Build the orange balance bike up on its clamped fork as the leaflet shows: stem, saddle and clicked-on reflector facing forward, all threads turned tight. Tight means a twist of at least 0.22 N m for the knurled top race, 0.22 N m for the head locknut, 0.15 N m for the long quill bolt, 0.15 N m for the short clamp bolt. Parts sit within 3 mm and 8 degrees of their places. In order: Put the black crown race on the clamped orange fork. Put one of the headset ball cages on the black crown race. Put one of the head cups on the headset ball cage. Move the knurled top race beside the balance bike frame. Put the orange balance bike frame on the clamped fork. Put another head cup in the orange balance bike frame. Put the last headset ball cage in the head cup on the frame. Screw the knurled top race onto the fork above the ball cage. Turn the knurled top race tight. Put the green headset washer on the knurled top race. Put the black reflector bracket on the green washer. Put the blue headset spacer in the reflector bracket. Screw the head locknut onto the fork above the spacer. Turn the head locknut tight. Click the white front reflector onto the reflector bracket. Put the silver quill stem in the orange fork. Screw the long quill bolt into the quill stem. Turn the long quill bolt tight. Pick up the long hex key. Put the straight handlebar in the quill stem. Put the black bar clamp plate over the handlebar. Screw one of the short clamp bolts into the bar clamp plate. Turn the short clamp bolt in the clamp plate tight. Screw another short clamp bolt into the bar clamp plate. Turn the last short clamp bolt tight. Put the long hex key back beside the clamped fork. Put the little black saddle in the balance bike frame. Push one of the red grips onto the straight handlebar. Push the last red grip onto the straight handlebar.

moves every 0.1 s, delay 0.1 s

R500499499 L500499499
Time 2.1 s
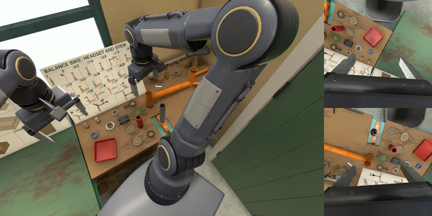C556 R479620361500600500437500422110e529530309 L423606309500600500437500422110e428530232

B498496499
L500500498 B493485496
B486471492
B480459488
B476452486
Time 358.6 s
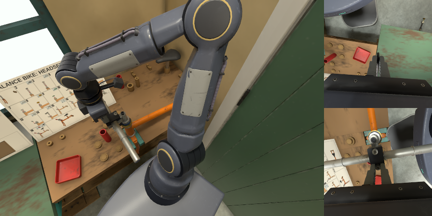C556 R444622324500600500541500409012e517534326 L392609252500600500422500438005e429532186

R501499499500552501500
R501499499500552501500
R501499499500553500500
R501499499500552500500
R501499499500553500500
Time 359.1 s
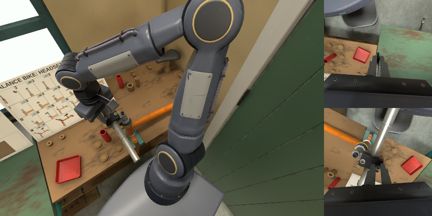C556 R444622324500600500447500415012e517533324 L392609252500600500422500438005e429532186

R501499499500554500500
R501499499500554500500
R501499499500552501500
R501499499500553501500
R501499499500553501500
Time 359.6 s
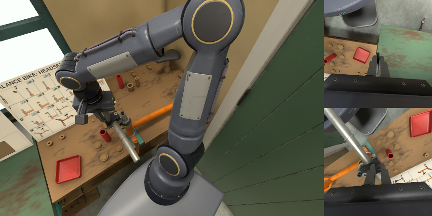C556 R444622324500600501400500497012e516532322 L392609252500600500422500438005e429532186

R501499499499553500500
R501499499499554500500
R501499499500553500500
R501499499500549500510
R501499499500532500508
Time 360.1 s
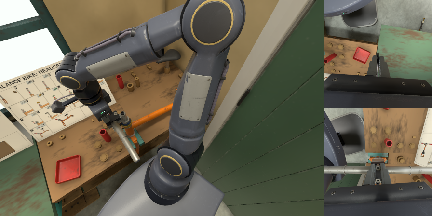C556 R444622324500600500443500582012e516532320 L392609252500600500422500438005e429532186

hold
hold
hold
hold
R501500500500497500500
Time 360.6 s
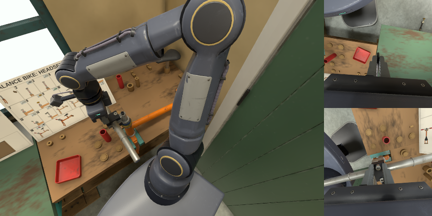C556 R444622324500600500459500591020e516532320 L392609252500600500422500438005e429532186

R501500500500478500500e501502504
R501500499500458500500
R501499500500449500500
R500499500500447500500
R500500499500447500500
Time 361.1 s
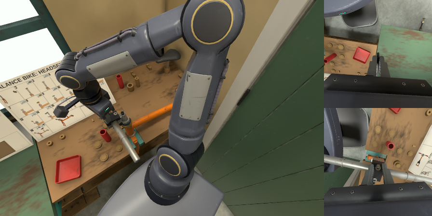C556 R444622324500600500419500559020e516532321 L392609252500600500422500438005e429532186

R501500499500447500500
R501499499500447501500
R501499500500447500500
R501499499500446500500
R501500500500447500500
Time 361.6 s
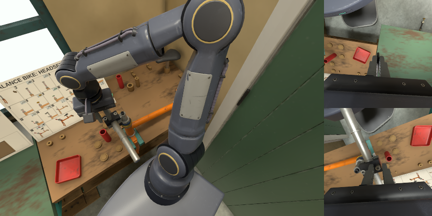C556 R444622324500600500410500456020e516533322 L392608252500600500422500438005e429532186

R501500499500447500500e501502506
R501500499500447500500
R501499500500448500500
R501499500500447500500
R501499499501447500500
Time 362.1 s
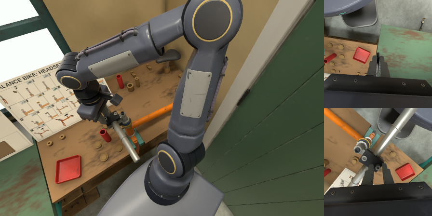C556 R444622324500600500487500401020e517534325 L392609252500600500422500438005e429532186

R501500499501446500500
R501500499500446500500
R501499500500447500500
R501499500500447500500e501504508
R501499499500447500500
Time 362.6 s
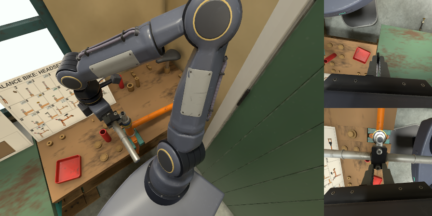C556 R444622324500600500570500428020e517534326 L392609252500600500422500438005e429532186

R501500500500446500500
R501500499500447500500
R501500499500448500500
R501499499500447500500
R501499500500447500500
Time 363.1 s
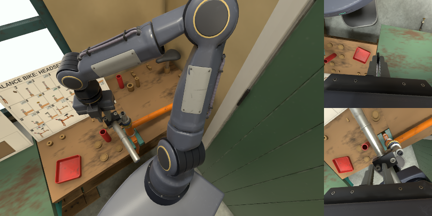C556 R444622324500600500598500519020e517536330 L392609252500600500422500438005e429532186

R501499500500451500500e501507511
R501500499500468500500
hold
hold
R501499499500500501480
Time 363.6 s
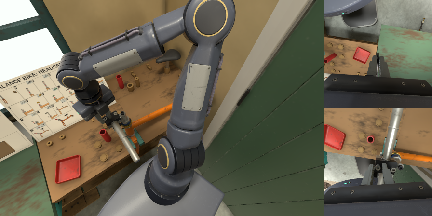C556 R444622324500600500565500576020e518539334 L392609252500600500422500438005e429532186

hold
hold
hold
hold
hold
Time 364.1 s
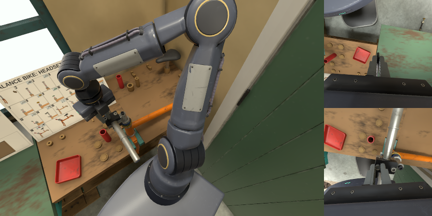C556 R444622324500600500565500576012e518538333 L392609252500600500422500438005e429532186

hold
hold
R501500500500522500500
R501500500500544500500
R501500500500553500500
R501500500500553500500
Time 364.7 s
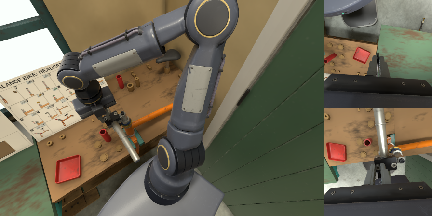C556 R444622324500600500586500551012e518537332 L392609252500600500422500438005e429532186

R501500500500554500500
R501500500500552500500
R501500500500553500500
R501500500500553500500
R501500500500554500500
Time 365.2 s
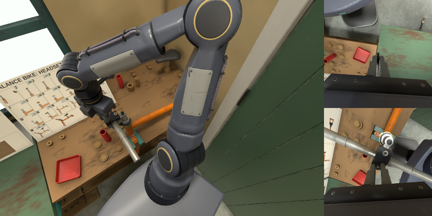C556 R444622324500600500586500448012e517535327 L392609252500600500422500438005e429532186

R501500500500553500500
R501500500500554500500
R501500499500553500500
R501500499500554500500
R501500499500553500500
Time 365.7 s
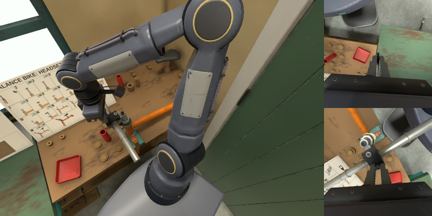C556 R444622324500600500513500401012e517533325 L392609252500600500422500438005e429532186

R501500499500553500500
R501500499500553500500
R501500499500553500500
R501500499500553500500
R501500499500553500500e500500501
